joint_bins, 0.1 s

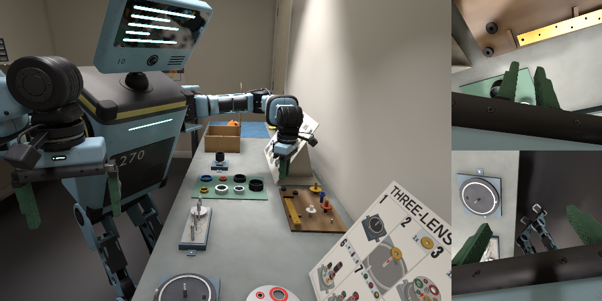R joints 145 68 -96 110 -71 107 -99, 420 -368 269, 0 0 -100, -60 -80 0, 110. L joints 120 55 -93 105 93 -90 53, 495 292 116, 0 -1 -100, 6 -100 1, 24. Torso joints 423. Base. Camera 836 -526 514, -56 76 -34, 81 59 1

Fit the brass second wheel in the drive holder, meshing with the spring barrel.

128 128 128 128 128 128 128 255 127 129 129 115 128 127 128 55 128 128 128 128
